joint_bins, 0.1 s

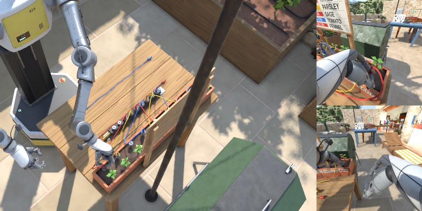R joints 56 88 -89 115 13 -21 131, 627 -352 204, 20 54 -82, 94 -34 0, 14, tips 16 30 122, 18 72 123, 7 47 80, -11 44 71. L joints 80 -5 -101 36 44 -54 144, 832 -161 128, 39 -40 -83, -71 -71 1, 0, tips 18 -38 122, 20 -61 123, 7 -48 67, -11 -46 60. Torso joints 789. Base. Camera 1230 -450 1708, -25 41 -88, 72 69 11

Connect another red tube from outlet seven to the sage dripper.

128 128 128 128 128 128 128 34 128 128 128 128 128 128 128 128 128 128 128 128 129 128 125 128 130 129 129 1 128 128 128 128 128 128 128 128 128 128 128 128 128 128 128 128
